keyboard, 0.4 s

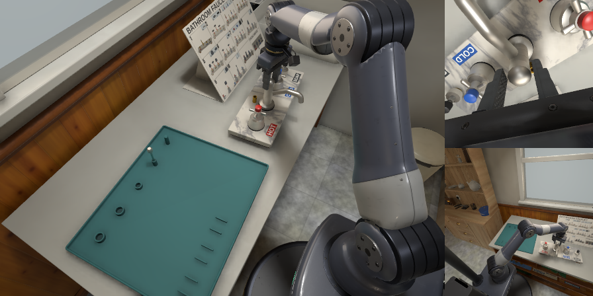R 149 603 711, 0 100 0, -70 0 -72, 37. Base. Camera 749, -1 81 59, 100 2 0

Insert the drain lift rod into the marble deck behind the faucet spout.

> r9 z5
